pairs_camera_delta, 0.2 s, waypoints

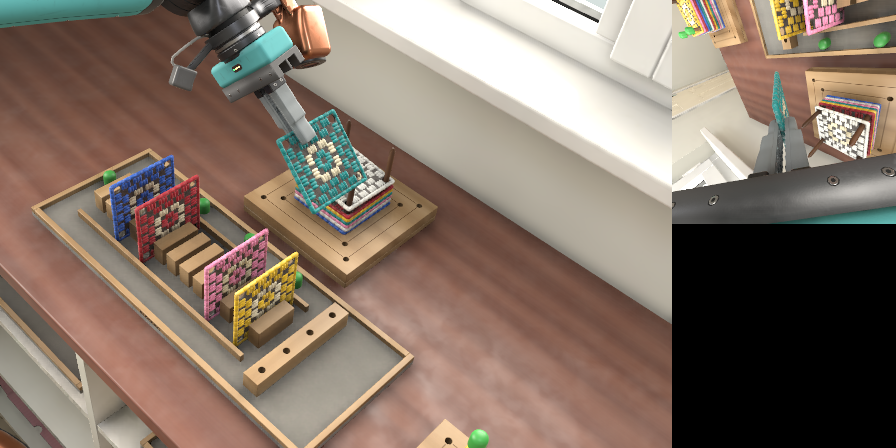R -43 -109 948, 54 80 28, -60 13 79, 5. Camera 1593, 11 -71 -70

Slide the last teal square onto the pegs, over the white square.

position x=+10 y=-14 z=+23 rotation rx=-7.8 ry=+5.3 rz=-6.6 grip=-5
